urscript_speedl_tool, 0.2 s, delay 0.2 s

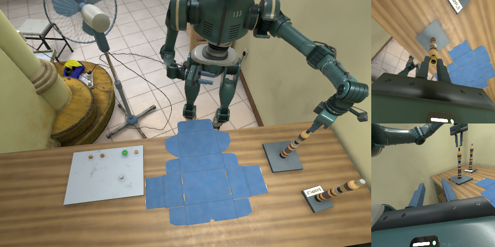R 144 724 740, 97 0 -25, -25 -1 -97, 42. L 525 663 415, 0 100 0, -69 0 -72, 20. Base. Camera 967, 1 84 54, 100 -1 0

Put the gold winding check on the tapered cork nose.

speedl(in_tool([0.000, 0.000, 0.000, 0.00, 0.00, 0.00]), a=5) # right
rq_move(157) # right
speedl(in_tool([-0.016, 0.005, 0.001, 0.00, 0.00, 0.00]), a=5) # left
rq_move(212) # left
set_base([0.000, 0.000, 0.00])
